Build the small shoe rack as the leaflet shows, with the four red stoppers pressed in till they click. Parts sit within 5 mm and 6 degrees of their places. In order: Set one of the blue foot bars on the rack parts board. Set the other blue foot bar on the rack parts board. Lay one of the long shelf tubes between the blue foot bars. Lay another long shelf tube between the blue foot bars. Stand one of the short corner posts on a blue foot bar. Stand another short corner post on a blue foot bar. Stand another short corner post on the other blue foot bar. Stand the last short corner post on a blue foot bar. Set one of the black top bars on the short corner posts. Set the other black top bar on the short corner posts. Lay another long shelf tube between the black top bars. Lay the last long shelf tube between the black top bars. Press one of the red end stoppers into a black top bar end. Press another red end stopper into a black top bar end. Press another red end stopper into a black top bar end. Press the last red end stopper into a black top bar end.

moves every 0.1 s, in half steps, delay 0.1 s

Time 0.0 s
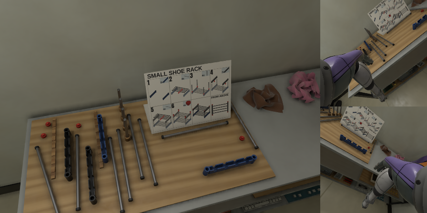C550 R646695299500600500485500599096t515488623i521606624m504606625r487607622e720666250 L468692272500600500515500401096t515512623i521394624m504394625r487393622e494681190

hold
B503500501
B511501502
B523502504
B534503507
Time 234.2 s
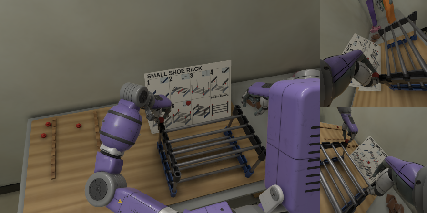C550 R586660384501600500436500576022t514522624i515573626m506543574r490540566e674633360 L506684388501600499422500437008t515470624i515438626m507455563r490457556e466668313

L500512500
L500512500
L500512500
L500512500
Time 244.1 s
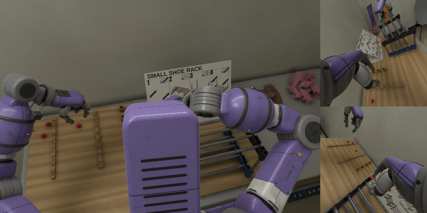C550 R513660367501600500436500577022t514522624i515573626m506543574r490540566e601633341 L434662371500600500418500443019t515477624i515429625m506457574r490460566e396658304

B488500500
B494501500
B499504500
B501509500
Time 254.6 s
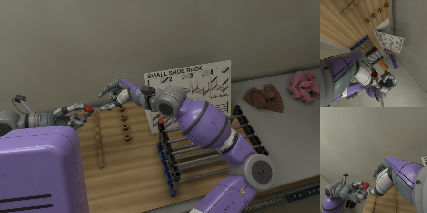C550 R460636368413543476474500596022t514522624i515573626m506543574r490540566e566647318 L447642365587457524459410489009t515470624i516436625m507455563r490457556e374691301

hold
R495502498
R486506496 Lt499490497
R477512492501500502500
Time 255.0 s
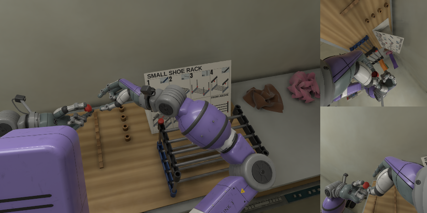C550 R460636368413543476474500596022t514522624i515573626m506543574r490540566e566647318 L447642365587457524459410489009t517470624i516436625m507455563r490457556e374691301

R471516489
R469516490
R471512493
R479510496
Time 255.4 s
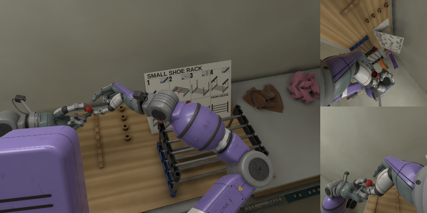C550 R454639366412542476474500596022t514522624i515573626m506543574r490540566e564647320 L447642365587457524459410489009t516470624i516436625m507455563r490457556e374691301

R486506496
hold
hold
R500500500
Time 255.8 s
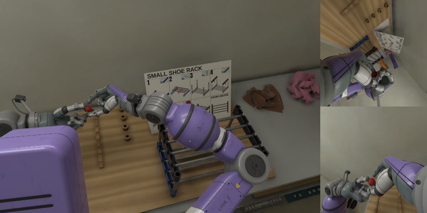C550 R450640365412542476474500596022t514522624i515573626m506543574r490540566e563647322 L447642365587457524459410489009t516470624i516436625m507455563r490457556e374691301

hold
Rt501502501i500496500
Rt501504501i500493500
Rt500504500
Rt500506500i500493500
Rt500506500i500493500
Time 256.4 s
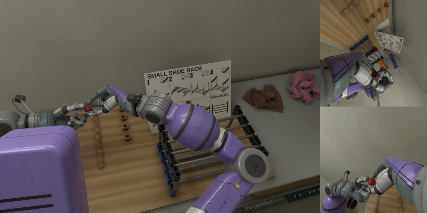C550 R450640365412542476474500596016t515525625i515567626m506543574r490540566e563647322 L447642365587457524459410489009t516470624i516436625m507455563r490457556e374691301

Rt500505500i500493500
Rt500505500i500499499
Rt500504499i501493498
Rt501509497i502487496m500500498r500500498
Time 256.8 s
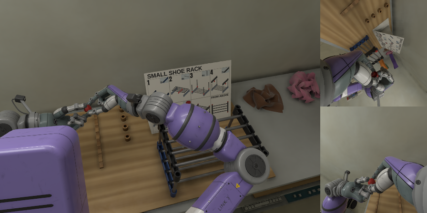C550 R451640365412542476474500596009t515529625i515564626m506543574r490540566e563647322 L447642365587457523459410489009t515469624i515436625m507455563r490457556e374691301

Rt501514495i503482494m500500497r500500497
Rm500500497r500500497
Rm500500497r500500497
Ri503484495m500500497r500500497
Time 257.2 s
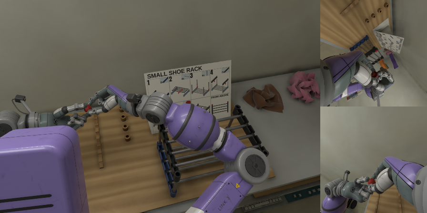C550 R450640365412542476474500596008t515530624i515562626m506544571r490540563e563647322 L447642365587457523459410489009t515469624i515436625m507455563r490457556e374691301

Rm500500497r500500497
hold
Rt502514496m500500497r500501497 Lt501492499i501508498
Lt500497499i500503499
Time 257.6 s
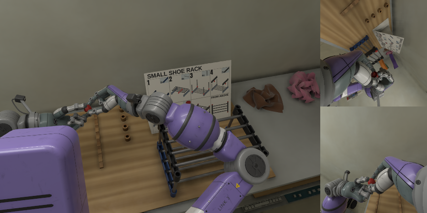C550 R450640365412542476474500596008t515530624i516562626m506544568r490540560e563647322 L447642365587457523459410489009t515470624i515436625m507455563r490457556e374691301

Rm500500497r500501498 Lt500501500i500499500
Li500499500
Rm500501497r500501498 Lt500501500i500498500
Lt500502500i500498500
Lt501506500i500495500m500500502r500501502
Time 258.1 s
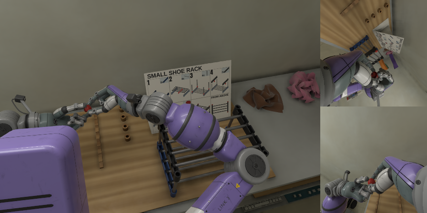C550 R450640365412542476474500596008t515530624i516562626m506544564r490542557e563647322 L447642365587457524459410489012t514472624i515434625m507455563r490457556e374691301

Li500495500m500501505r500501505
Lt500505500i500496500m500502507r500501505
Lm500501507r500501505
Lm500500505r500501505
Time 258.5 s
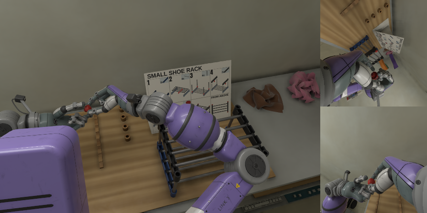C550 R450640365412542476474500596009t515530624i516562626m506545563r490542556e563647322 L447642365587457524459410489019t515477624i515429625m507456567r490458559e374691301

R506500499 L495504498m500499503r500501504
R515500498503500498500 L486508496r500501503
R533506493513496490500 L474512494500500504500m500500501
R550516484524490485500 L463518495501498511500
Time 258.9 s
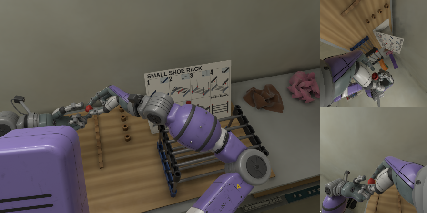C550 R452640365413543477474499596009t515530624i516562626m506545563r490542556e564647321 L445643365587457524459410489021t515479624i515428625m507456573r490459565e373692300

R569528471533482477500 L455522502504496520500
R579540461539476471500 L456522511509494532500
R586544457542472468500 L458522519513494543500
R585546455541468466500 L461522524515494551500
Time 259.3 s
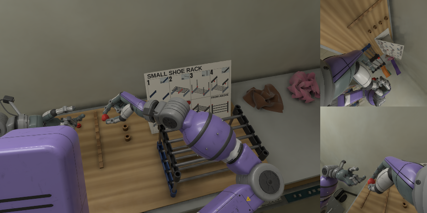C550 R466646360423560479462483591009t516530624i516562626m506545563r490542556e572650311 L437647365592470525473405485021t515479624i515428625m507457574r490460566e367689298

R583548456540466464500 L463520528517496555500
R583546456537464464500 L463520528516498558500
R585550455534460463500 L464520529516502558500
R582548454530458463500 L467520527515504556500
